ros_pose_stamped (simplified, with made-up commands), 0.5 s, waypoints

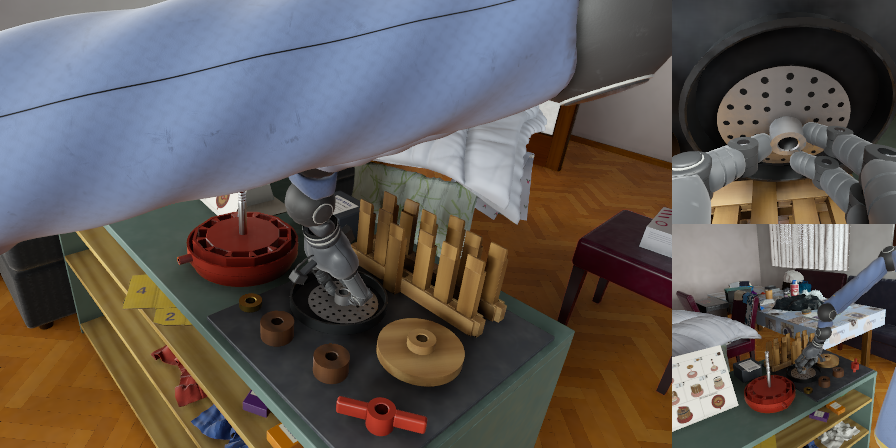R 760 -51 39, 45 13 -88, -3 99 13, 21, tips 0 -22 175, 15 26 178, -15 17 175. Base. Camera 229 -636 600, 57 68 -47, 78 -62 6
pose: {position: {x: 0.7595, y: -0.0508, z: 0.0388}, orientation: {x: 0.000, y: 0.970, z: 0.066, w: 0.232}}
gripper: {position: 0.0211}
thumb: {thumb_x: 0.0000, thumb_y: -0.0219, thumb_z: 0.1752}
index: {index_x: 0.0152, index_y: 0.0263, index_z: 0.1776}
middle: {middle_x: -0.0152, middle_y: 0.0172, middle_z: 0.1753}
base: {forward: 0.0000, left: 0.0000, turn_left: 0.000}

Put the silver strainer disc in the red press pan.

pose: {position: {x: 0.7599, y: -0.0505, z: 0.1018}, orientation: {x: -0.013, y: 0.970, z: 0.069, w: 0.232}}
gripper: {position: 0.0029}
thumb: {thumb_x: 0.0000, thumb_y: -0.0054, thumb_z: 0.1692}
index: {index_x: 0.0152, index_y: 0.0078, index_z: 0.1719}
middle: {middle_x: -0.0152, middle_y: 0.0103, middle_z: 0.1741}
base: {forward: 0.0001, left: 0.0000, turn_left: 0.000}
